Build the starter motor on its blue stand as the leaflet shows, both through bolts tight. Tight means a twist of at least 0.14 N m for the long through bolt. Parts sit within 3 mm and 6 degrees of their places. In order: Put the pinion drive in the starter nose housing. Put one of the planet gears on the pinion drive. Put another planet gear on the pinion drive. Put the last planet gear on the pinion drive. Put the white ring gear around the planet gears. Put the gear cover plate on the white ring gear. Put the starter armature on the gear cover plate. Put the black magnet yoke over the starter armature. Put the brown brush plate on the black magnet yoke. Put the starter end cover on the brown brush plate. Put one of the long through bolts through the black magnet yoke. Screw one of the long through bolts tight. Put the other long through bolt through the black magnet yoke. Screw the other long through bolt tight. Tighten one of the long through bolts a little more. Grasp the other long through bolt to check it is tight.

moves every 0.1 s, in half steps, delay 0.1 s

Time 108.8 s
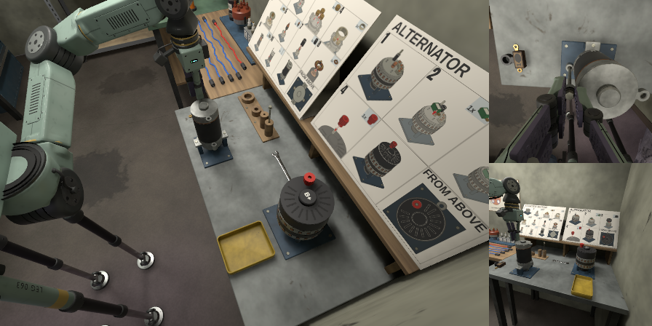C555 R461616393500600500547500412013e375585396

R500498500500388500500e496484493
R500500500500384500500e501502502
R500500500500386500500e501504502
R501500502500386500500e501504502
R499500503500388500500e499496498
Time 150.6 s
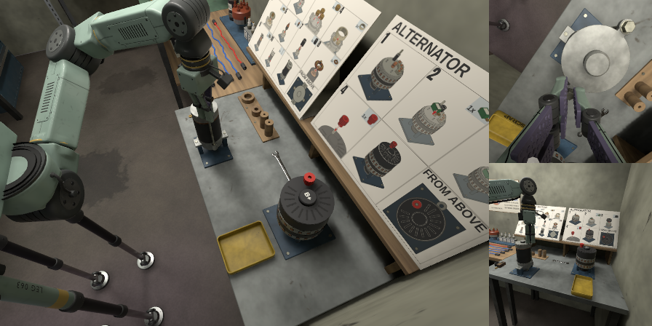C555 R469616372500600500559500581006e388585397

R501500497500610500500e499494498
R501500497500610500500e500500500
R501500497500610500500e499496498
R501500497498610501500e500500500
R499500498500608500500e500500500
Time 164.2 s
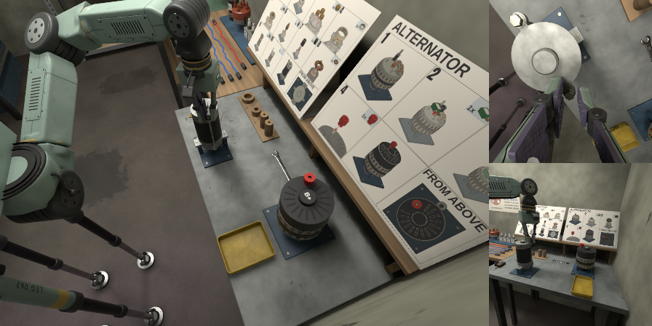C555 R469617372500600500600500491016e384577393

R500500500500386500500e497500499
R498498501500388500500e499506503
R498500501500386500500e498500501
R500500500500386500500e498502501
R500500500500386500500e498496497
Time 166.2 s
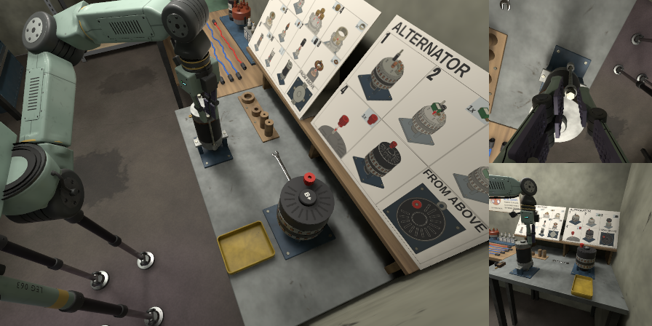C555 R469617372500600500430500428016e383576392

hold
R500500500500502500483
R500500500498510501500
R500498500498526501500
R500498500500560500500
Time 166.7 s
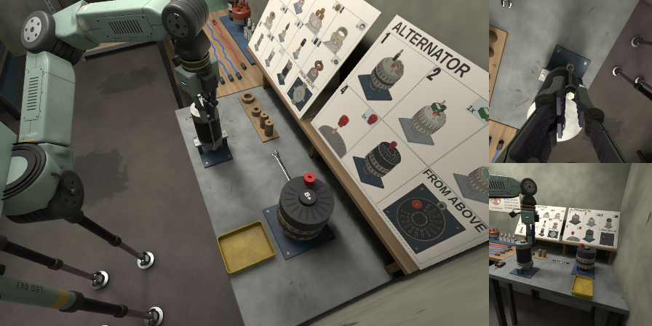C555 R469617372500600500430500429009e383576392

R500498500500592500500e518548524
R500498500499608498500
R501498502499612498500e516532513
R501498502499614498500e509516506
R503500501500612500500e500500500
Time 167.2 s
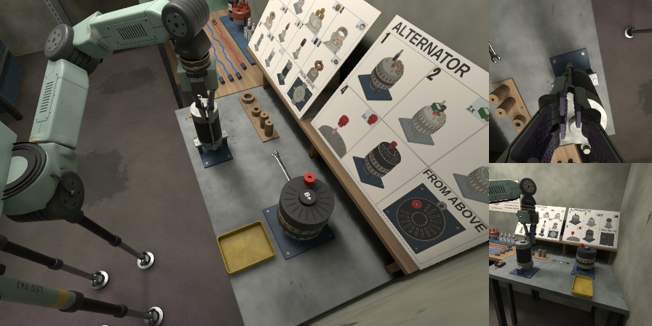C555 R469617372500600499400500500006e387585397

R502500499501612497500e500500500
R502500499501610497500e497500499
R502500499499612498500e499498498
R502500499500610500500e503502501
R502500499500610500500e502496499
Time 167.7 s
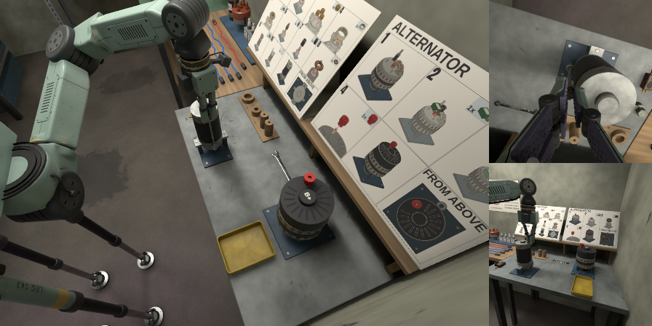C555 R469617372500600500449500586006e387586397

R502500499500614500500e503500501
R502500499499612498500e500500500
R502500499499612498500e499496498
R502500499500612500500e502498499
R501500497500612500500e502498499
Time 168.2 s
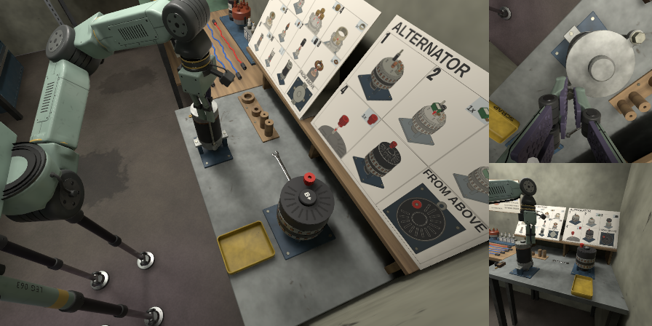C555 R469617372500600500545500589006e388585397

R501500497500612500500e503502501
R501500497500612500500e500500500
R499500498500612500500e499498498
R499500498500610500500e500500500
R499500498500610500500e497498499
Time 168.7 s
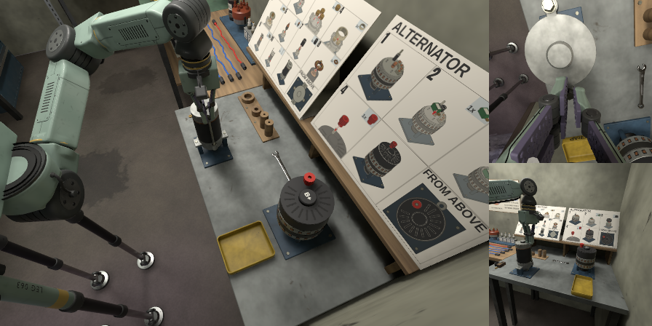C555 R470617372500600500600500507006e388585396

R499500498498610501500e500500500
R499500498498614501500e500500500
R500500500500614500500e497498499
R500500500499610498500e499504503
R500500500499598498510
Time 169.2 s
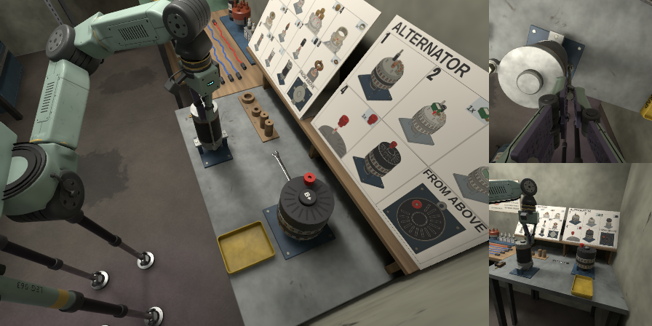C555 R469617372500600500558500419006e388585396

R500500500500520500500
R500500500500436500500
R500500500500394500500e477450479
R501498502500386500500
R501498502500386500500e485462481
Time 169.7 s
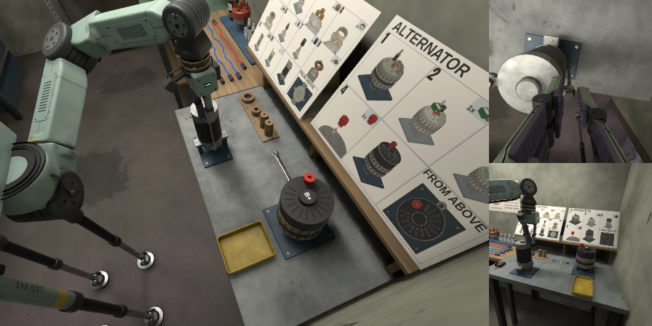C555 R469617372500600500560500420016e386582395

R500500500500388500500e491480489
R498500501500388500500e496496498
R498500501500386500500e502506503
R501500502500386500500e500500500
R500500500500388500500e500500500
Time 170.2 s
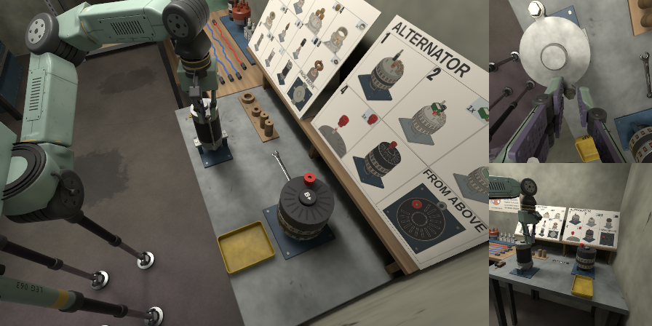C555 R469617372500600500599500512016e384577393

R498500501500388500500e501506502
R498500501500386500500e499498498
R500500500500384500500e500500500
R500500500500386500500e499496498
R500502500500386500500e499498498
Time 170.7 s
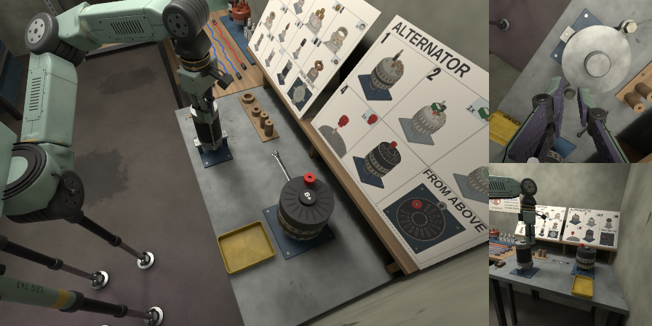C555 R469617372500600500540500592016e384577393

R498500501500388500500e501504502
R499500498500386500500e500500500
R499500498500386500500e499496498
R500500500500386500500e502504503
R500500500500388500500e500500500
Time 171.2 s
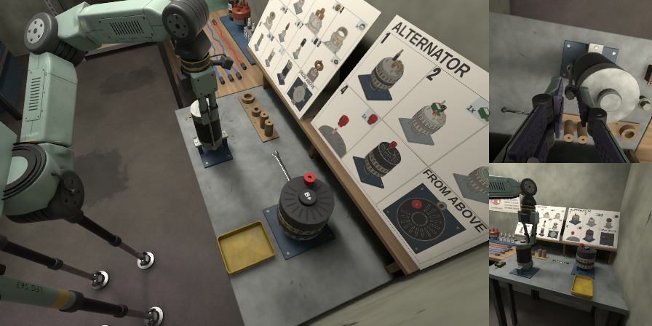C555 R469617372500600500440500580016e384577392

R500500500498386501500e499498498
R499500498498388501500e501506502
R500500500500388500500e500500500
R500500500501388502500e500498500
R500498500501386502500e504504502
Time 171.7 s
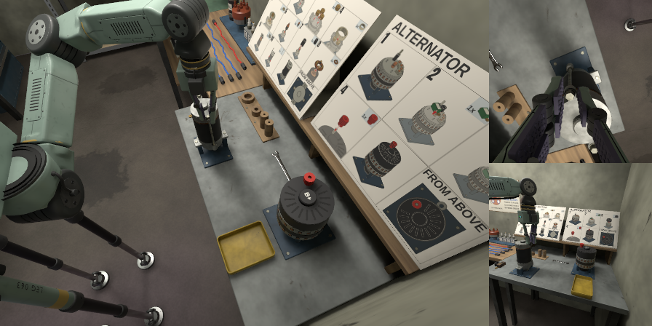C555 R469617372500600499400500491016e384577393

R502500499500394500500e499496498
R502500499500434500500
R499500498500476500500
R500500500500496500500
hold
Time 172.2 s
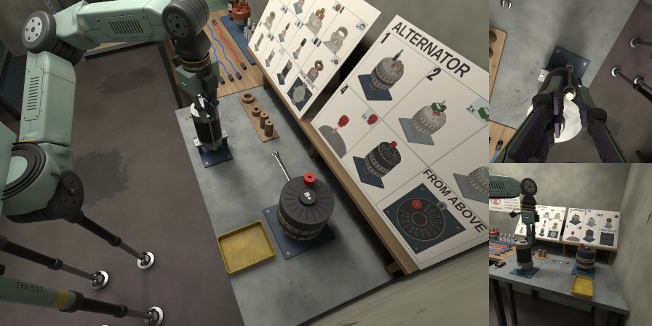C555 R469617372500600500432500427016e383575392

R500500500500502500483
R498500501500508500500
R499500503500520500500
R499500503500556500500
R499500503500592500500
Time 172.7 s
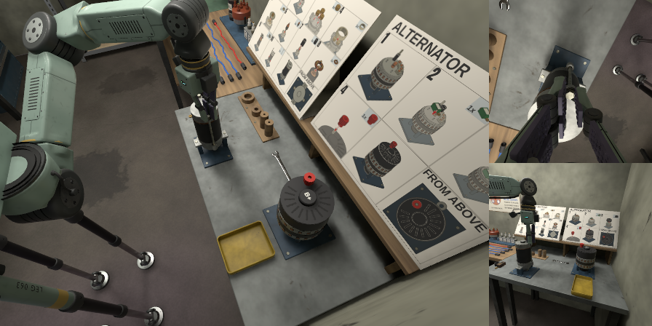C555 R469617372500600500427500432008e383576392

R499500503500610500500
R499500503502614499500e514536514
R499500503501614497500e508524509
R501500502500614500500e501504502
R501500502500614500500e503500501
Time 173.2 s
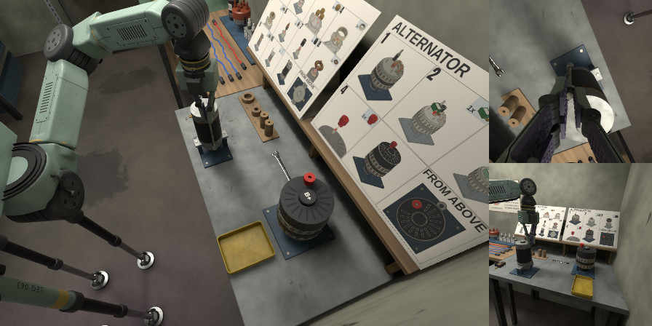C555 R469617372500600500402500520006e387586397

R501500502500614500500e500500500
R501500502500616500500e497498499
R501500502500614500500e501502502
R501500502500612500500e497498499
R501500502500614500500e500502500
